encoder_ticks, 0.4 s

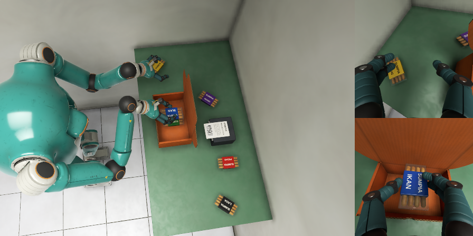R joints 58 7 -36 108 -9 -102 130, 553 13 941, 78 0 -63, 9 -99 12, 45, tips 0 -32 145, 12 25 146, -12 36 147. L joints 38 7 -4 121 -23 -101 110, 543 263 915, 67 35 -66, 36 -92 -13, 80, tips 0 49 145, 12 -48 147, -12 -48 147. Torso joints 452. Base. Camera 450 -438 2116, 10 33 -94, 99 -16 5
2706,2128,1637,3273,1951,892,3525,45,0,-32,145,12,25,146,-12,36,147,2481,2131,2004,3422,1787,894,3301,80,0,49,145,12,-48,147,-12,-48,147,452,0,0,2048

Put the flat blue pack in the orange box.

2696,2122,1637,3254,1948,905,3530,30,0,-24,144,12,24,146,-12,24,145,2481,2131,2004,3422,1787,894,3301,81,0,49,145,12,-49,147,-12,-48,147,452,0,0,2048
